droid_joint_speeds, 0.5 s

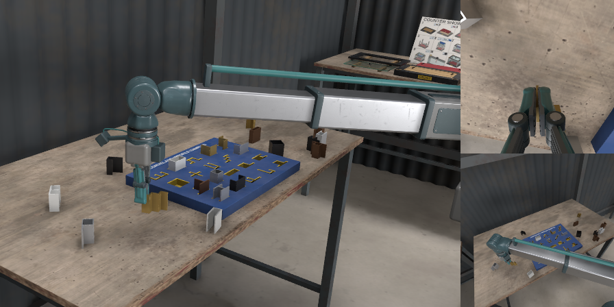R joints -45 94 245 245 0 -94 27, 719 673 933, 0 0 -100, 32 -95 0, 2. Torso joints 607. Base. Camera -9 1518 1465, 48 -80 -36, -84 -53 6

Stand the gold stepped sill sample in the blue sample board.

[0.24, 0.06, -0.077, -0.077, 0.00, -0.05, -0.99, 1.00, 0.000, 0.000, 0.000, 0.000]
